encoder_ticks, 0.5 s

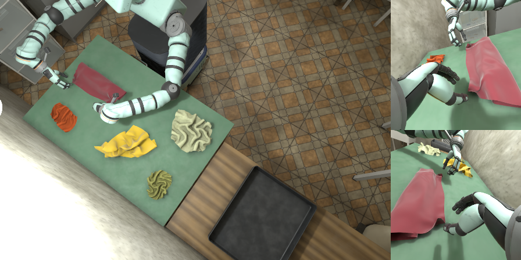R joints 97 51 -42 65 139 -100 13, 673 -120 46, -36 19 -91, 49 87 -1, 37, tips 13 15 104, 18 65 105, 4 65 105. L joints 97 54 -44 68 141 -98 12, 666 127 47, -36 -20 -91, -49 87 0, 37, tips 13 -15 105, 18 -64 106, 3 -64 105. Torso joints 37. Base. Camera 756 750 1245, -20 -15 -97, -57 82 -1
3156,2627,1566,2792,3626,912,2191,37,13,15,104,18,65,105,4,65,105,3152,2660,1544,2825,3648,937,2183,37,13,-15,105,18,-64,106,3,-64,105,37,0,0,2048

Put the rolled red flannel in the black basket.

3170,2742,1551,3029,3428,1028,2361,40,13,13,104,18,66,105,4,66,105,3170,2775,1531,3054,3441,1057,2347,40,13,-13,105,18,-66,105,3,-66,105,37,0,0,2048
